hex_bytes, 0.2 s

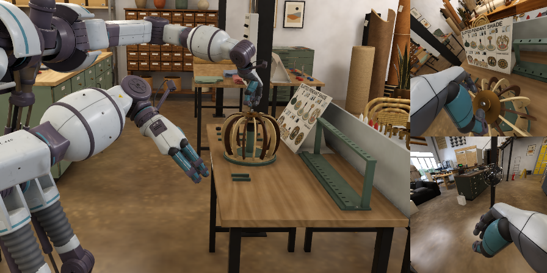R -12 373 950, 57 81 13, 23 0 -97, 15, tips 21 40 154, 33 75 155, 9 75 155. L 209 385 1754, -8 99 -10, -47 -12 -88, 30, tips 24 -23 134, 24 -94 137, 9 -54 94. Base. Camera 1437, 1 29 96, 100 -2 0

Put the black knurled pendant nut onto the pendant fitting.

800800800800800800E1380080080080080080080080080080080080080080080068180E9148B48316D58A87F1694A1D800800800
